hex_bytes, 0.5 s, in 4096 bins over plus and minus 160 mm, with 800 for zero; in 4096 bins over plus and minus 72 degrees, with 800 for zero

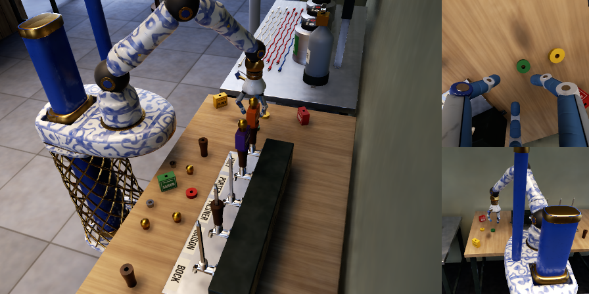R 96 826 1168, 0 100 0, 98 0 19, 60, tips 0 -38 147, 33 19 146, -33 19 146. Base. Camera 941, -3 66 75, 100 4 0

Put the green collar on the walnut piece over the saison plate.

9278819E480080080093A800800800800800800800800800800800800
